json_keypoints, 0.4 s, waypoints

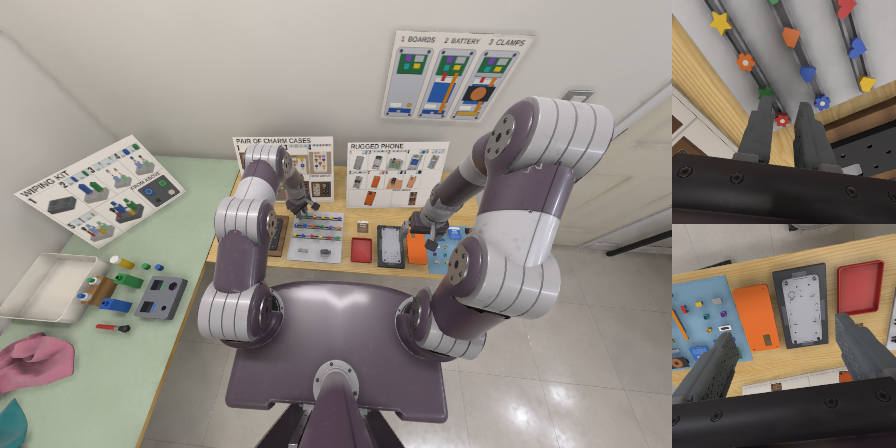R 336 -242 1050, 0 0 -100, 0 100 0, 94. L 515 185 862, 0 0 -100, -78 63 0, 24. Base. Camera 9 4 1709, 48 3 -88, 6 -100 0
{"right": {"points": [336.0, -241.7, 1170.1, 335.7, -298.8, 1050.2, 335.7, -184.8, 1050.1]}, "left": {"points": [515.1, 184.4, 982.5, 498.4, 198.6, 862.5, 532.3, 170.9, 862.4]}, "base": [0.0, 0.0, 0.000]}

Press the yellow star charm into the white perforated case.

{"right": {"points": [336.0, -242.2, 1169.9, 335.8, -299.2, 1049.9, 335.8, -185.2, 1049.9]}, "left": {"points": [526.0, 93.5, 966.9, 505.7, 99.4, 846.8, 547.5, 86.3, 847.0]}}
